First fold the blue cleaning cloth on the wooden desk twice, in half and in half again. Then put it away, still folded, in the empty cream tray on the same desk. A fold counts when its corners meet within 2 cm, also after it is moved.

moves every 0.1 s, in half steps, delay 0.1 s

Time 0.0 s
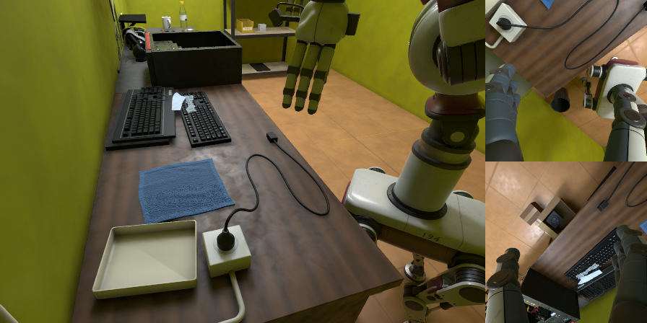C536 R551529494500600500453500412126t500425645i523574647m500574647r477574647e622473530 L536546375500600500547500588126t500576645i523426647m500426647r477426647e591459425

hold
Li500498499r500498499
Li500490495r500490495
Li500486493r500486493
Li500480489r500480489
Li500485491r500485491
Li500487491r500487491
Li500491493r500491493
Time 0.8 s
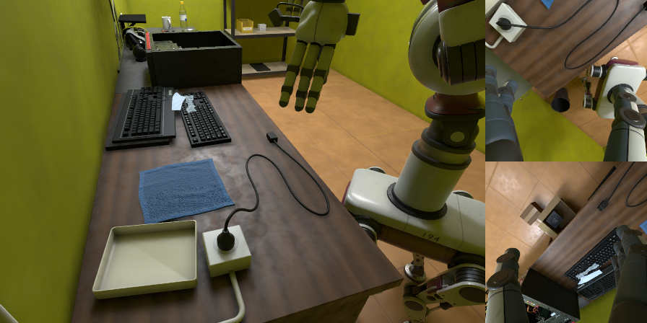C536 R551529494500600500453500412126t500425645i523574647m500574647r477574647e622473530 L536546375500600500547500588126t500576645i523406636m500426647r477406636e591459425

hold
Lt500499500m500501500
L483506505500504500500t500491500m500509500e482510508
L454516513500512500500t500488500m500512500e456524513
L426524519500520500500t500489500m500511500e442526502
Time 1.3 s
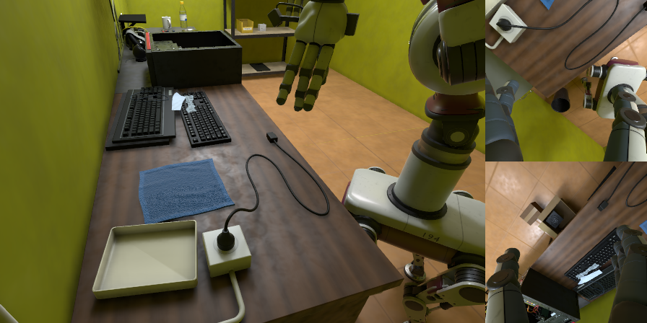C536 R551529494500600500453500412126t500425645i523574647m500574647r477574647e622473530 L535546376500600500548500588126t500573645i523398630m500429647r477398630e589460426

L410530522500526500500t500491499m500511499e439524489
L403532522500528500500t500493500m500511500e436526482
L400534526502528502500t500494500m500511500
L396534527502528502500t500494500m500512500
L394534527500528502500t500493499m500512500
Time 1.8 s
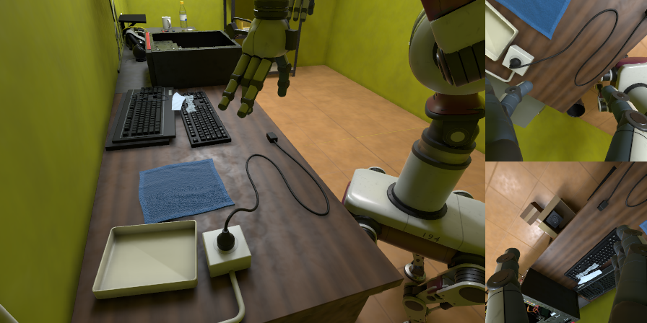C536 R551529494500600500453500412126t500425645i523574647m500574647r477574647e622473530 L509555382501600500569499573091t500558646i523399630m500449647r477399630e569469422

L396534527500528502500t500492499m500512500
L396534527502528502500t500491500m500512500
L396534527502530502500t500491500m500512500
L395534525502530502500t500491500m500512500
L399534526502528502500t500491500m500505500
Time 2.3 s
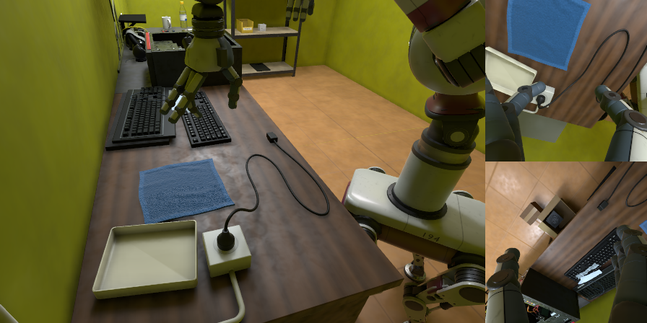C536 R551529494500600500453500412126t500425645i523574647m500574647r477574647e622473530 L484563389501600500584499554065t500548645i523399630m500466647r477399630e554480416

L407532523500526502500t500491500m500505500
L418526521499522504500t500489500m500504500
L431520518501518504500t500488500m500503500
L455514511502512502500t500488500
Lt500491498i500501500m500516495r500501500
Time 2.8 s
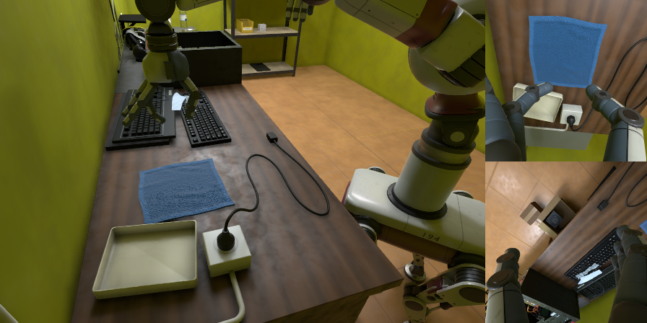C536 R551529494500600500453500412126t500425645i523574647m500574647r477574647e622473530 L460572395501600500594500533041t500533645i523399630m500475647r477399630e537504405

L496500501t500497500i500499499m500501500r500499499
Lt500498500i500497497m500497501r500497497
Li500497498r500497498
R498508500 L498510500i500496496r500496496
R495522503498500498500e500502492 L498524502500500498500i500498498r500498498e494508501
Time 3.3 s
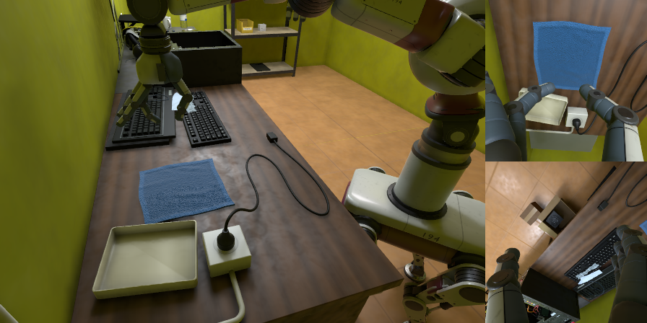C536 R551529494500600500453500412126t500425645i523574647m500574647r477574647e622473530 L458572395500600500595500532033t500527645i523399631m500476647r477399631e537505405

R495540503e496508489 L498542500498500498500e487510505
R491552502498500498500e493518496 L496558499498500498500e485510511
R493558503e494522501 L495560503498500498500e485510511
R500552502e492526507 L500552502e485510511
R502546500500500498500e487540522 L500546500e487510512
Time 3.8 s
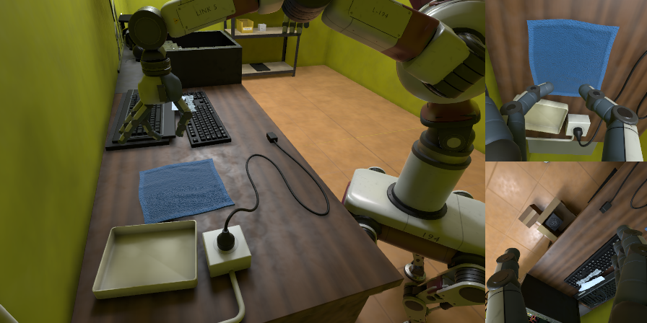C536 R549542495502600499453500412126t500425645i523574647m500574647r477574647e620478529 L458586395502600499595498533034t500527645i523397629m500475647r477397629e533509407

R500546500e476558544 L500544500e489510512
R500544500e470568557 L500542500e490510510
R502536500e470570557 L500536500e490510508
R502536498e466574556 L502536498e491512506
R500532498500500500500e468568546 L502532498e493510505
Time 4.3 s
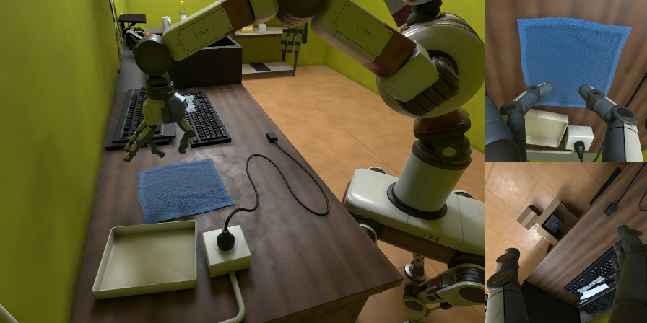C536 R549553495502600499453500412126t500425645i523574647m500574647r477574647e614492540 L458597395502600499595498533034t500527645i523397629m500475647r477397629e530511409

R502528498500500502500e472562537 L500526500e495510503
R505526497502500502500e470566537 L502524498502500502500e496512509
R504524499e469566532 L502520500e497518534
R504512499502500502500e479544520 Le499518545
R507498497 L500494500502500502500
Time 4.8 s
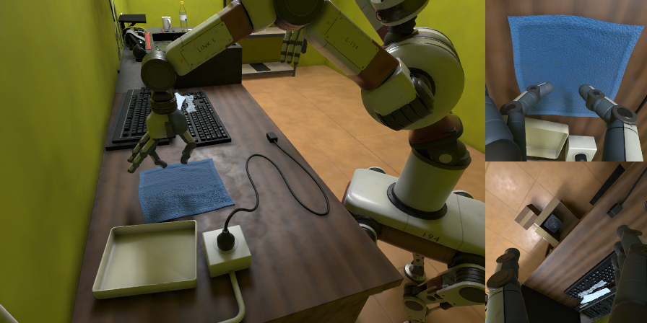C536 R550561495501600500452500412126t500425645i523574647m500574647r477574647e605512552 L458605395501600500595499533034t500527645i523397629m500475647r477397629e529516415

L503492496
hold
hold
hold
L479512483e478534510
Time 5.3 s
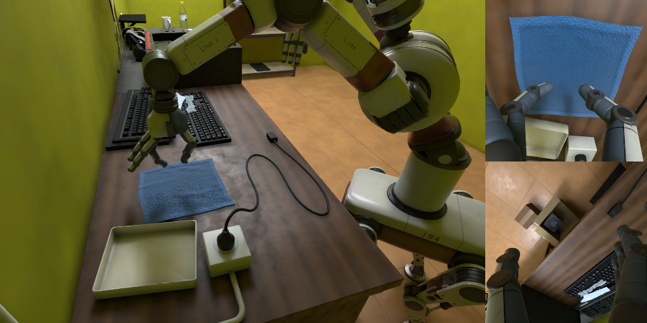C536 R551561495500600500453500412126t500425645i523574647m500574647r477574647e605511552 L458604395500600500595500532034t500527645i523397629m500475647r477397629e529515416

L458526469e462556496
L445540462498500498500
L445536460
L456530466
L467532475
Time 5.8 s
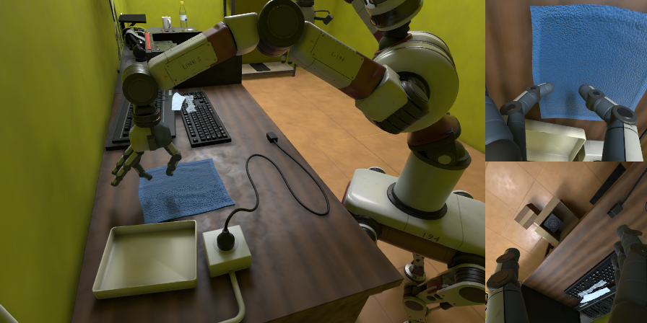C536 R551560494500600500453500412126t500425645i523574647m500574647r477574647e605512552 L448610388501600500594499533034t500527645i523397629m500475647r477397629e520529411

L481536486
L493532494
L498518500
hold
hold
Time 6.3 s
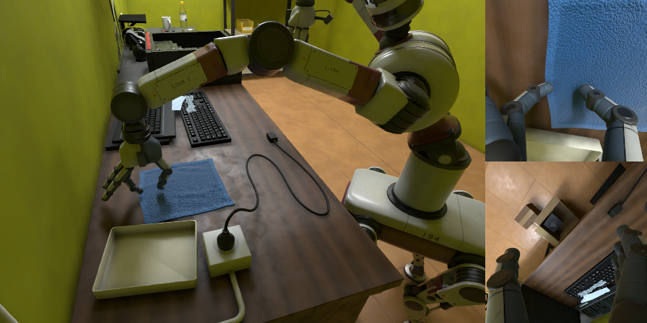C536 R551560494500600500453500412126t500425645i523574647m500574647r477574647e605512552 L443617384501600500595499533034t500527645i523397629m500475647r477397629e516537407

hold
L502500500
L502506500
L502510500
L502512500500498502500
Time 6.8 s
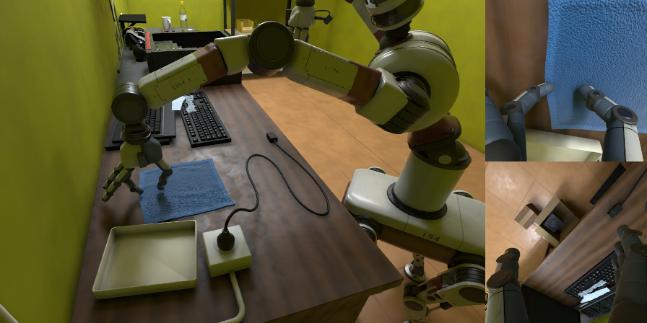C536 R551560494500600500453500412126t500425645i523574647m500574647r477574647e605512552 L444618384500600500595500533034t500527645i523397629m500475647r477397629e516537407

L502512500
L500512500500500500500
L500514500
L500500500500500500500
hold
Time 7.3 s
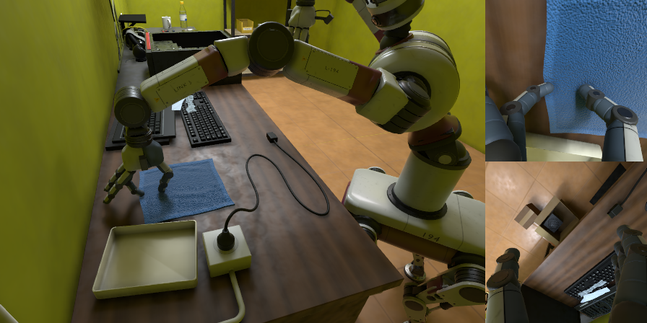C536 R551560494500600500453500412126t500425645i523574647m500574647r477574647e605512552 L444620384500600499594501533033t500526645i523397629m500475646r477397629e516537407

hold
hold
hold
hold
L500502500t500496500m500504500
L502504500502500498500t500495500m500505500
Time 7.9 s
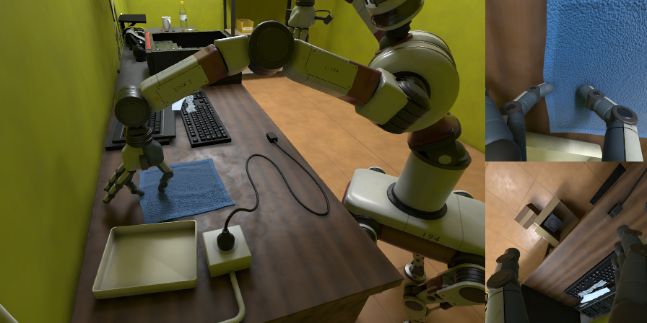C536 R551560494500600500453500412126t500425645i523574647m500574647r477574647e605512552 L444619384500600499594501533033t500527645i523397629m500475647r477397629e516537407

L506504501m500505500
L507504504t500495500m500505500
R500500500 L507504504t500495500m500505500
L507504504t500496500m500505500
L508504502t500496500m500505500
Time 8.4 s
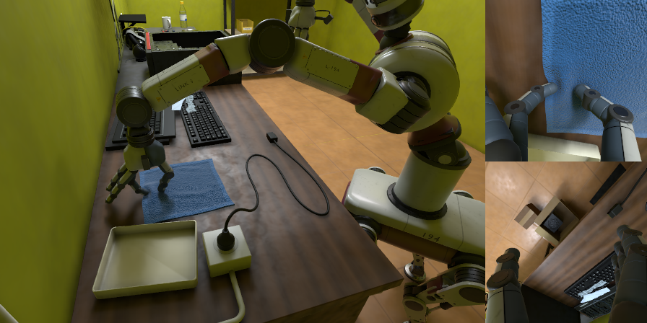C536 R551560494500600500453500412126t500425645i523574647m500574647r477574647e605512552 L445620385500600500594500533021t500520645i523397629m500481647r477397629e517536407

L508506502t500496500m500505500
L507504504t500496500m500505500
L509504504t500496500m500504500
L509504504t500497501m500504501
Lt500497501m500504500
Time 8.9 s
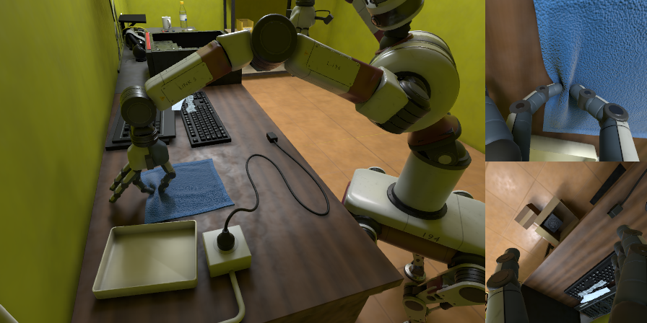C536 R551560494500600500453500412126t500425645i523574647m500574647r477574647e605512552 L447620385500600500594500533007t500513644i523397629m500488646r477397629e518533409

L502506500t500497501m500505500
Lt500496500m500506499
Lt500495500m500501500
Lt500497500m500501499
Lt500494497i500502502m500511495r500502502
L500498500t500488494i500506505m500521491r500506505
L513484505t500484492m500527486
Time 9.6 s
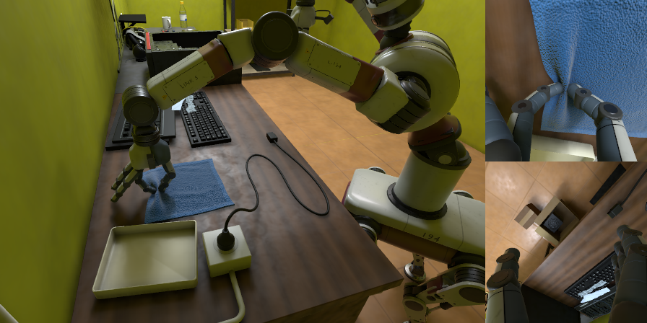C536 R551560494500600500453500412126t500425645i523574647m500574647r477574647e605512552 L448619386500600500594500533003t500509645i523398630m500489647r477398630e518533409

L527466510i500506505r500506505
L540452515498498500500t500485492i500506505r500506505
L547450518498496498500i500506505r500507505
L559462523498494498500i500507505r500507505e541450549
L566476524e541462566
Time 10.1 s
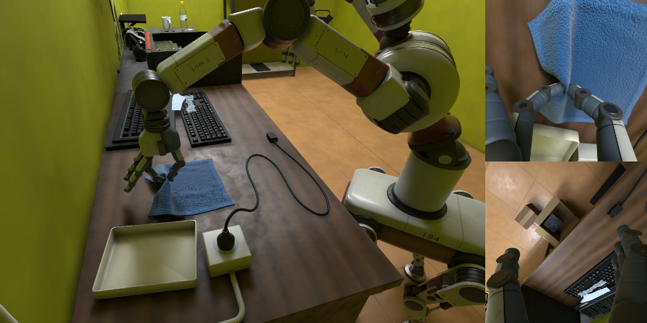C536 R551560494500600500453500412126t500425645i523574647m500574647r477574647e605511552 L457610389500600500594500535001t500509645i523407638m500490647r477408638e527519417

L568496527500496500500r500505503e538478573
L564516526500496498500i500502501e527498573
L557528522500496498500i500502501r500503502e521510566
L549532519i500503501r500503502e514520560
L536532514500498498500i500503502e508526551
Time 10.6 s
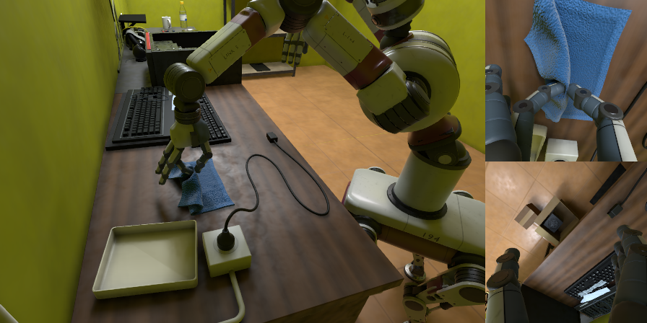C536 R551561494500600500453500412126t500425645i523574647m500574647r477574647e605512552 L474612396500600500592500539001t500509645i523413641m500490647r477414642e534518435

L523526509i500504502r500501500e500528537
L511518504i500504502
Li500502501
Li500502501r500503501
Li500502501r500504502
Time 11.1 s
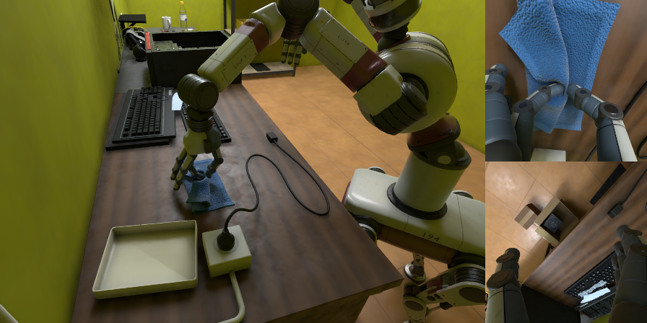C536 R551560494500600500453500412126t500425645i523574647m500574647r477574647e605512552 L478616397501600500592499539001t500509645i523418643m500490647r477416642e535522440

Lr500504502
Lr500504502
Li500502500
Lt500487493i500499499m500523488r500500499
L500502500t500497497i500489494m500511494r500489494
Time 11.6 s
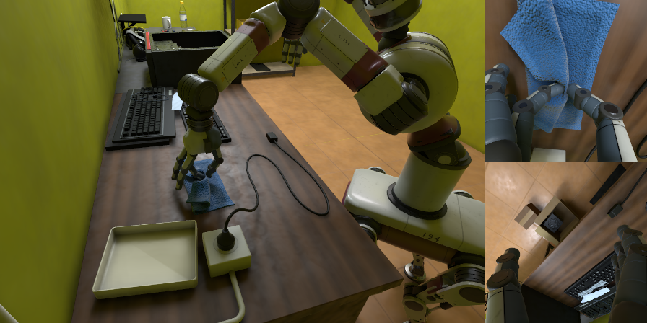C536 R551560494500600500453500412126t500425645i523574647m500574647r477574647e605512552 L478616397501600500592499539001t500509645i523421645m500490647r477422645e534522440

Lt500507500i500484490m500496499r500482489
Lt500511500i500481487m500491500r500482488
Lt500511501m500490501r500485489
Li500492494m500493501r500492494
Lt500503500m500497500r500495496
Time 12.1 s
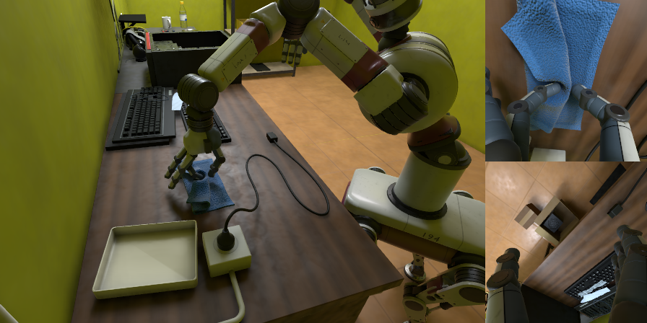C536 R551560494500600500453500412126t500425645i523574647m500574647r477574647e605512552 L478616397501600500592499539017t500518645i523401632m500483646r477402633e534522440

Li500499499
Lm500501500r500499499
hold
L500488500e502502509
L500470500e507502514
L496460497500512502500e510498512
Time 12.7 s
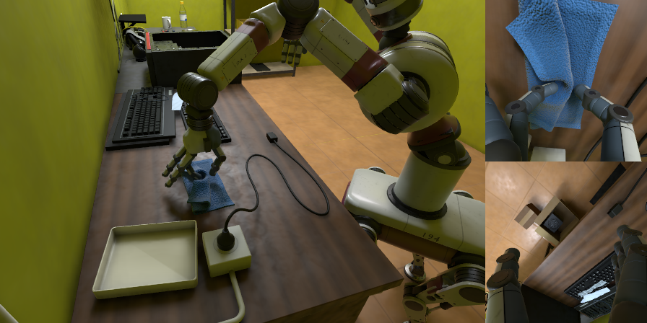C536 R551560494500600500453500412126t500425645i523574647m500574647r477574647e605512552 L478614397501600500592499539022t500521645i523398629m500481647r477397629e535522441

L491472496500532500500e504496501
L481480494500554500500e495502495
L478484489500574500500e488512498
L478494489500584500500e484512490
L474500488500588500500e484516488
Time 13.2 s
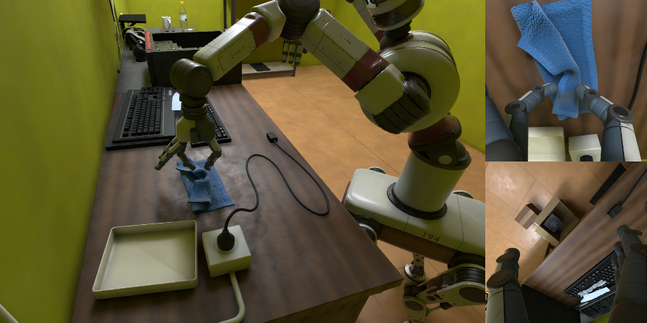C536 R551560494500600500453500412126t500425645i523574647m500574647r477574647e605512552 L474608395500600500599500487022t500521645i523398629m500481647r477397629e534523440

L474500488502590502500e485506483
Re500502502 L474498488502590502500e485510485
L475504491500586500500e487510485
L479512494498580500500e488504481
L485516493500570500500e488500477
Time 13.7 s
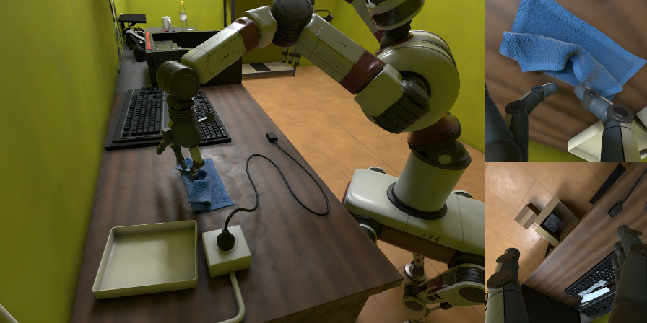C536 R551560494500600500453500412126t500425645i523574647m500574647r477574647e605512552 L467608393500600500565500424022t500521645i523398629m500481647r477397629e530526437

L487516495500558500500
L488508498500538502500
L496502499500518502500
hold
hold
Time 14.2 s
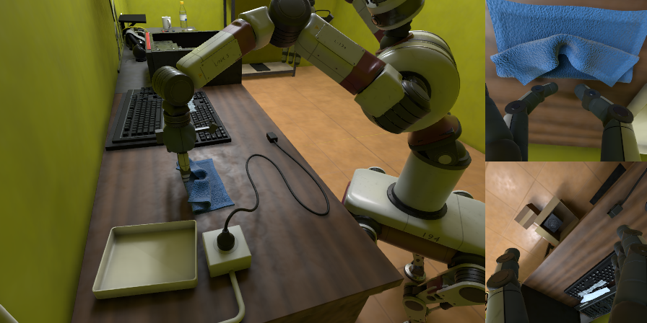C536 R551560494500600500453500412126t500425645i523574647m500574647r477574647e605512552 L465611392500600500533500405022t500521645i523398629m500481647r477397629e528525433

hold
L502508500
L502518500500498498500
L504524501
L507522504
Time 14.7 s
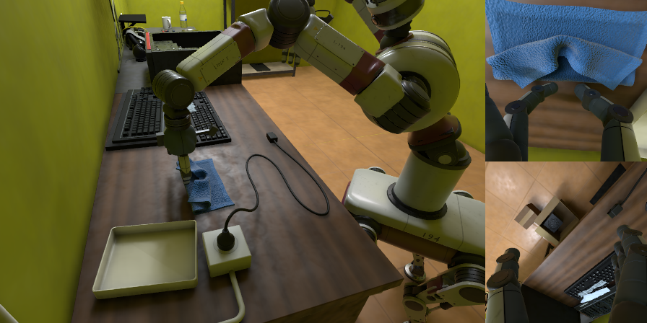C536 R551560494500600500453500412126t500425645i523574647m500574647r477574647e605512552 L465613392500600500534500406022t500521645i523398629m500481647r477397629e528526432

L516516512
L524510521
L525506536e522492533
L525502548e525498544
L523500556
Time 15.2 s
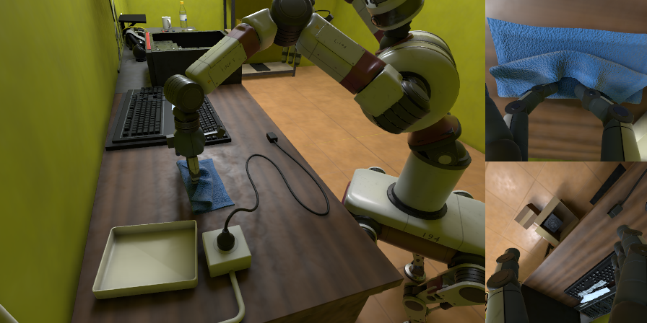C536 R551560494500600500453500412126t500425645i523574647m500574647r477574647e605512552 L471617400500600500534500406022t500521645i523398629m500481647r477397629e531526439

L524498558
L525500556
L522500552
L518500543
L516500532e520500523
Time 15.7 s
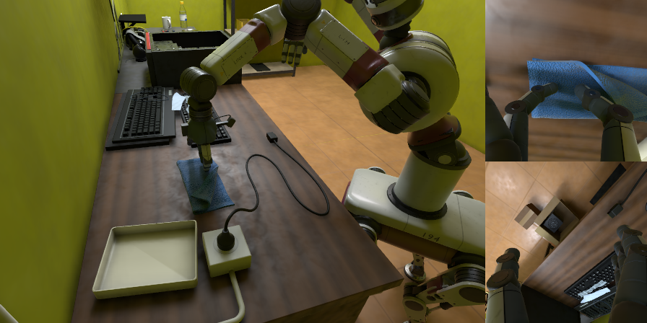C536 R551561494500600500453500412126t500425645i523574647m500574647r477574647e605512552 L477617412500600500534500406022t500521645i523398629m500481647r477397629e538524448

L509500516e511502515
L503500505
hold
hold
L482496488
L462494476
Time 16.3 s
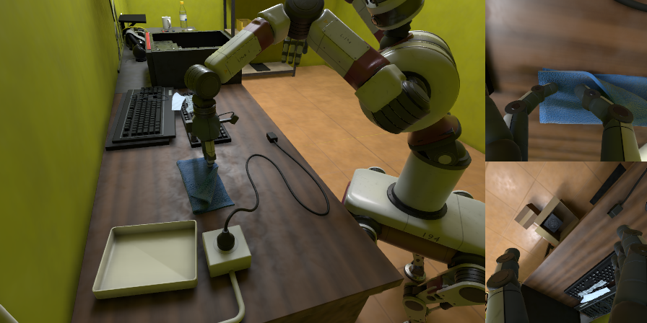C536 R551560494500600500453500412126t500425645i523574647m500574647r477574647e605512552 L478617416500600500534500406022t500521645i523398629m500481647r477397629e540524450

L451496463502502500500
L452500457e458518458
L462502449
L475502446
L497500444
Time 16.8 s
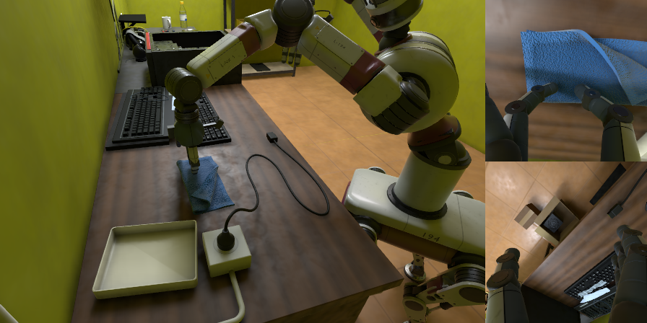C536 R551561494500600500453500412126t500425645i523574647m500574647r477574647e605512552 L467616406501600501533501406022t500521645i523398629m500481647r477397629e531528441

L519504447
L534504454e504484489
L543502460e509494508
L549500463e510504522
L550502468498500500500e507512526
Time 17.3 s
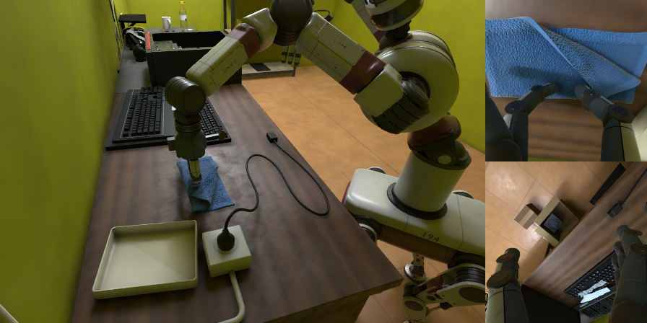C536 R551560494500600500453500412126t500425645i523574647m500574647r477574647e605511552 L472617393500600501533501406022t500521645i523398629m500481647r477397629e530525436

L547504469e506506518
L549498470e506502511
L551496472e505504513
L545502479e504502509
L532502486e505494503
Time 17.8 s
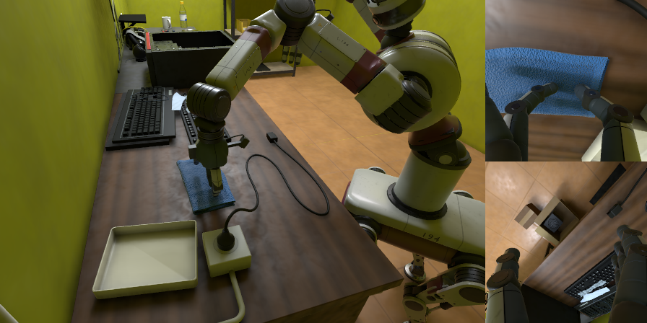C536 R551560494500600500453500412126t500425645i523574647m500574647r477574647e605512552 L486616384499600501533501406022t500521645i523398629m500481647r477397629e532526441

L522492490e506490499
L507480495e506492501
L489470502e502508511
L473460513e500518518
L462458523e503510515
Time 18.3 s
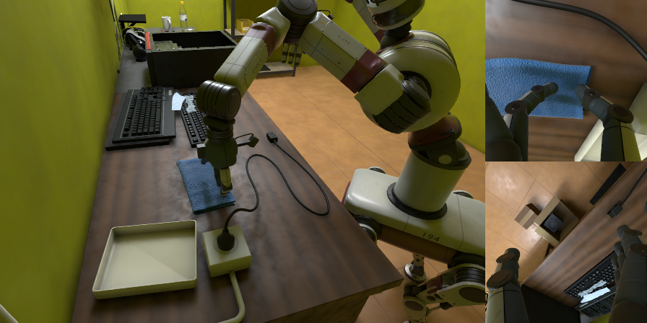C536 R551561494500600500453500412126t500425645i523574647m500574647r477574647e605512552 L490613382500600500533500406022t500521645i523398629m500481647r477397629e533525442

L459466530e502506509
L461478531
L470488524
L480496518
L490500510
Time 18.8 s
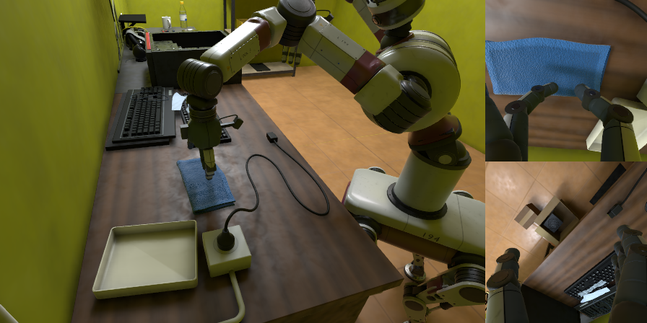C536 R551560494500600500453500412126t500425645i523574647m500574647r477574647e605512552 L480605389500600500533500406022t500521645i523398629m500481647r477397629e534527444

hold
hold
L500500500
L501502496t500504500m500495500
L512514480500498500500t500507500m500493500
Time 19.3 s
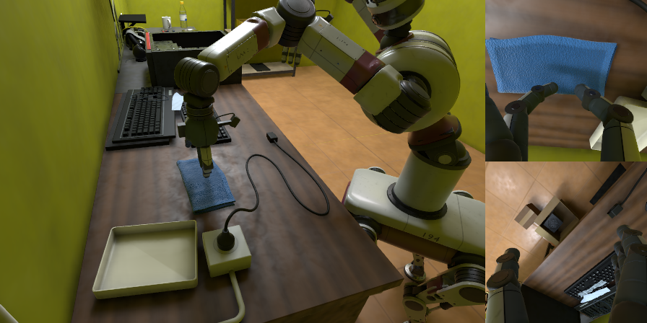C536 R551560494500600500453500412126t500425645i523574647m500574647r477574647e605512552 L479605390500600500533500406022t500521645i523398629m500481647r477397629e534528445

L525526460500496500500
L529534451500496500500m500496500e484506480
L526538454500496500500e481512482
L516540471e482516486
L506536489e487516493
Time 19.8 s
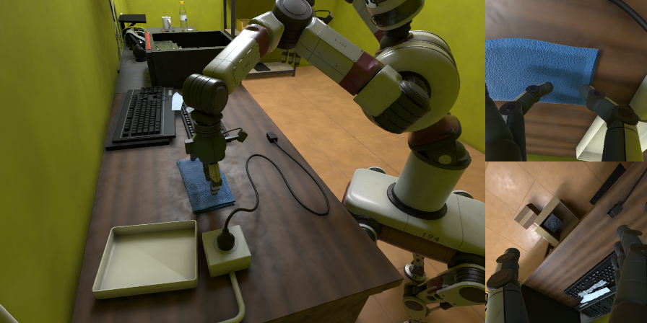C536 R551561494500600500453500412126t500425645i523574647m500574647r477574647e605512552 L485613380500600500536500407035t500527645i523398629m500474647r477397629e530530440

L503522496
hold
hold
hold
L498504502
L498508502
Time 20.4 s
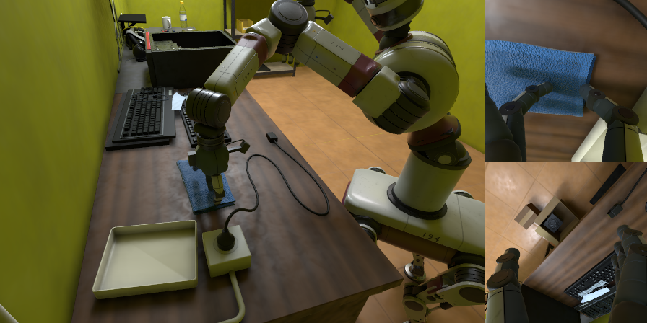C536 R551560494500600500453500412126t500425645i523574647m500574647r477574647e605512552 L485617379500600500536500407036t500528645i523398629m500474647r477397629e529531440

L500510500
L500512500
L500512500
L500514500
L500500500
